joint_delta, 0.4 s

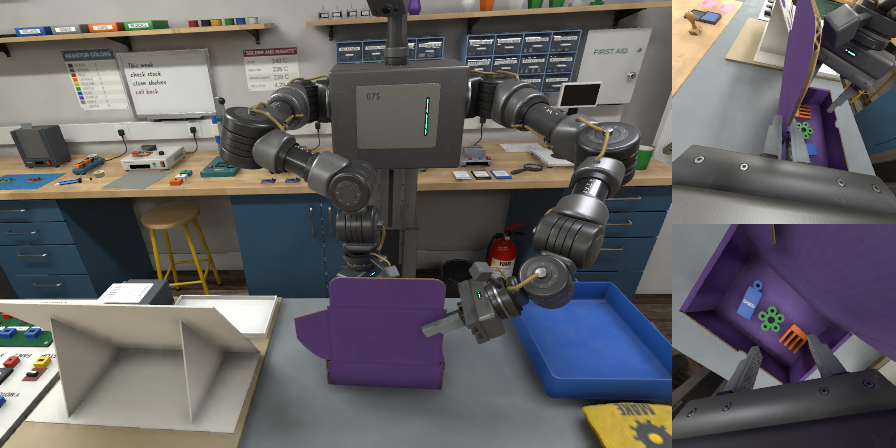R joints 92 12 -108 90 -67 -2 115, 547 -79 125, 9 7 -99, 80 -61 3, 65. L joints 83 22 -108 65 -22 42 60, 633 34 176, -7 -84 -54, -100 8 0, 7. Torso joints 891. Base. Camera 1164 -74 673, -88 -9 -47, -7 100 -5

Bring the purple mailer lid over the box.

R460786537738656275582500 L500500496498499499497493 T499 B500500500
